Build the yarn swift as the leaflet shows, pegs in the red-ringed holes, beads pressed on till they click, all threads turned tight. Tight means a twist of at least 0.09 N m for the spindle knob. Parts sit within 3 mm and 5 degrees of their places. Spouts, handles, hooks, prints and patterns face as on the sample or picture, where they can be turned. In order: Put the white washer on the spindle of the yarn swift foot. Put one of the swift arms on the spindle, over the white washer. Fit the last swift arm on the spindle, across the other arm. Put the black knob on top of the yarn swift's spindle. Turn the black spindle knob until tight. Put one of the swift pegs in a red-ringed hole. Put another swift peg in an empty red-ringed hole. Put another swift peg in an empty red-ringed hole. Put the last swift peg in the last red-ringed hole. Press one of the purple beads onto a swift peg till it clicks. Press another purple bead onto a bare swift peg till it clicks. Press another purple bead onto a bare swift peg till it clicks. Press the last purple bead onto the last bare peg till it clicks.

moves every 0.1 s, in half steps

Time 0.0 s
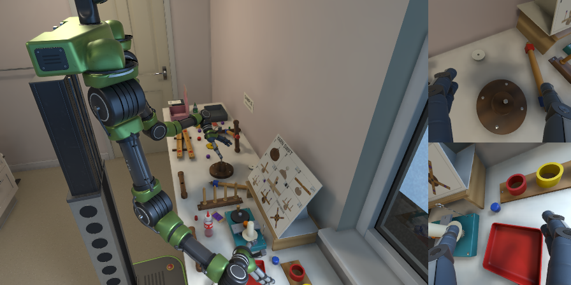C530 R544719407560569541525533409126t500425646i512574647m488574647e449659416 L515708583567569474464500407126t500575645i512426647m488426647e423657554

R498498500 L498498500t500499500i500501500m500501500
R498486498496504498500 L510498500500492500500t500491500i500509500m500509500
R498464494490510494500 L528494501502482498500t500488500i500512500m500512500
R498434490482518489500 L554492500504468498500t500489500i500511500m500511500
R498404488474526485500 L576490502506454496500t500489500i500511500m500511500
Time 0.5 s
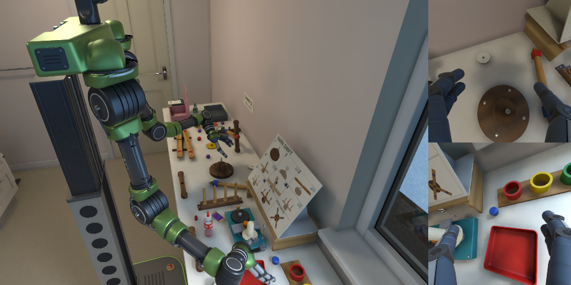C530 R545713405565569532520526405126t500425646i512574647m488574647e445660419 L521707583570570483475502403108t500563646i512438647m488438647e423657553

R498384486471532483500 L594488503508442496500t500489500i500511500m500511500
R501374484467534481500 L604486501508434496500t500489500i500511500m500511500
R501384484469530483500 L610484502508432496500t500489500i500511500m500511500
R500402486472526487500 L610486502508434496500t500489500i500511500m500511500
R500432490482518491500 L600486501508440496500t500489500i500511500m500511500
